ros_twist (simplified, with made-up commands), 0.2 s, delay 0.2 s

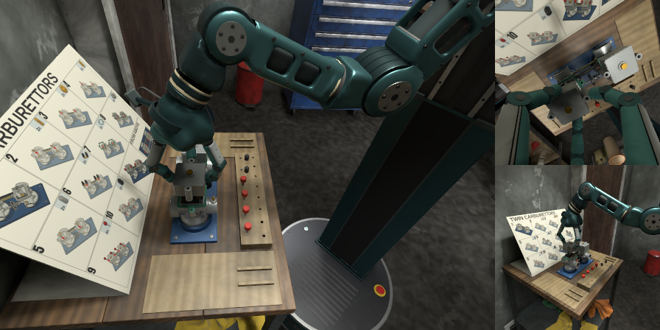R 478 -259 156, -6 -8 -99, -99 16 5, 53, tips 0 -37 153, 25 14 150, -34 19 153. Base. Camera 657 40 520, -52 -46 -72, -72 69 8

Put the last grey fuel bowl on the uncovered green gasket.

twist: {linear: {x: 0.000, y: 0.000, z: -0.003}, angular: {x: 0.00, y: 0.00, z: 0.00}}
gripper: {position: 0.038}
thumb: {thumb_x: 0.000, thumb_y: 0.000, thumb_z: 0.000}
index: {index_x: 0.000, index_y: 0.000, index_z: 0.000}
middle: {middle_x: 0.000, middle_y: 0.000, middle_z: 0.000}
cmd_vel: {linear: {x: 0.000, y: 0.000}, angular: {z: 0.00}}
